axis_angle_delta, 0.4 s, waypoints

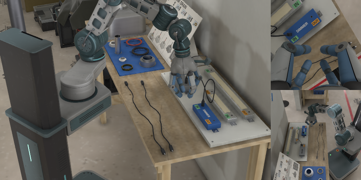R 303 -368 165, 0 -15 -99, -89 45 -7, 38, tips 0 -29 157, 28 0 157, 0 28 157, -28 0 158. Base. Camera -936 -1148 1092, 65 55 -53, 63 -77 -2

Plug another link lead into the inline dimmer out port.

position: -5.0 0.5 0.4; rotation: -0.47 0.68 0.57 16.5; gripper: 2.8; thumb: 0.0 0.2 0.0; index: -0.2 0.0 0.0; middle: 0.0 -0.2 0.0; ring: 0.3 0.0 0.0
base: 0.0 0.0 0.0
